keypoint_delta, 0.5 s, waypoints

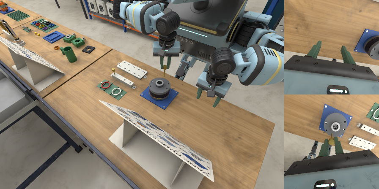R 75 506 583, -1 100 0, -100 -1 9, 19. L 241 560 410, 0 100 -1, -76 1 64, 64. Base. Camera 1522, -5 77 63, 100 7 0

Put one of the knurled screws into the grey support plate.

R522540491483500503520501492 L500500500 B500500500
